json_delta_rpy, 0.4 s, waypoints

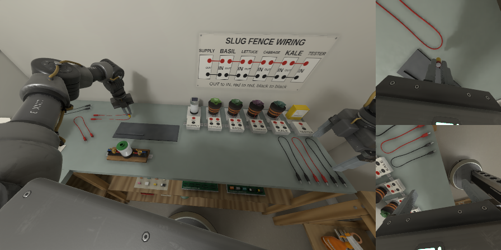R 429 -354 270, 0 0 -100, -100 -7 0, 110. L 603 533 64, 0 0 -100, 68 -73 0, 13. Base. Camera 127 19 613, 64 16 -75, 24 -97 0

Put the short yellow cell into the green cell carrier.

{"right": {"position": {"x": -0.6, "y": -0.1, "z": 0.2}}, "left": {"position": {"x": -55.2, "y": -29.7, "z": 74.6}, "rotation": {"roll": 0.0, "pitch": 0.2, "yaw": 6.4}, "grip": 0.00}}
